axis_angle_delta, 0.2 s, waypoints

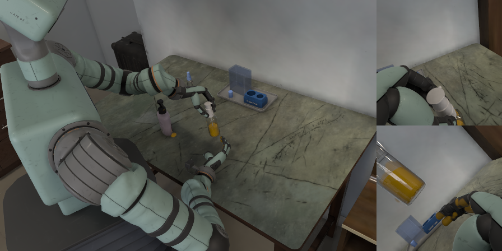R 413 45 112, 28 96 5, 96 -28 1, 43, tips -22 21 90, 18 76 105, 4 77 105. L 410 32 253, 20 -44 -87, -91 -40 -1, 15, tips 13 -26 104, 18 -54 105, 4 -54 105. Base. Camera 52 -700 887, 28 72 -64, 88 -46 -14

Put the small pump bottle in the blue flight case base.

right position: 0.1 0.0 0.0; rotation: 0.51 -0.84 0.17 0.1; gripper: 4.2; thumb: 0.0 0.0 0.0; index: 0.0 0.0 0.0; middle: 0.0 0.0 0.0
left position: 0.1 0.0 0.0; rotation: 0.12 -0.95 -0.30 0.1; gripper: 0.0; thumb: 0.1 -1.2 -0.4; index: -0.1 0.8 -0.3; middle: 0.0 0.5 -0.2
base: 2.3 0.3 -4.1
